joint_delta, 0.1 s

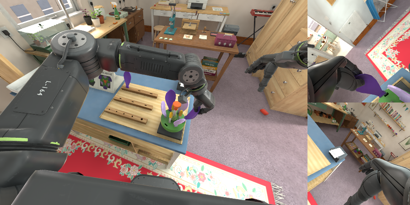R joints -9 122 17 120 -86 50 -134, 476 -310 331, 0 0 -100, 100 0 0, 81, tips 13 -10 103, 18 89 104, 3 90 105, -11 90 102, -24 88 86. L joints 101 9 -99 99 102 -49 -15, 401 -140 214, 12 7 -99, 19 98 9, 0, tips 12 -34 104, 19 -44 106, 5 -44 105, -9 -35 47, -18 -35 43. Torso joints 736. Base. Head 7 52. Camera 128 7 589, 61 8 -79, 12 -99 0

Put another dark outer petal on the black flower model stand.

L499499501498505496495500t502483493i498510496m500508495r500501501l500500500 B500500500
